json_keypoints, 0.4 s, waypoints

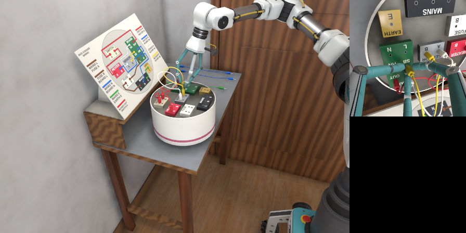R 682 -210 933, 26 25 -93, 61 71 36, 18, tips 0 -14 198, 14 8 199, -15 8 199. Base. Camera 351 764 1553, 29 -73 -61, -94 -32 -7
{"arm": {"points": [651.4, -240.0, 1045.0, 670.7, -223.7, 926.1, 693.8, -196.6, 939.7], "thumb": [0.0, -13.7, 198.3], "index": [13.7, 8.2, 198.8], "middle": [-14.7, 8.0, 199.2]}, "base": [0.0, 0.0, 0.000]}

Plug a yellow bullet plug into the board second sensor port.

{"arm": {"points": [655.2, -238.1, 1055.9, 670.5, -225.0, 935.9, 695.3, -196.1, 948.9], "thumb": [0.0, -16.6, 198.9], "index": [14.7, 8.2, 199.8], "middle": [-14.4, 7.6, 199.1]}, "base": [0.0, -0.2, 0.000]}
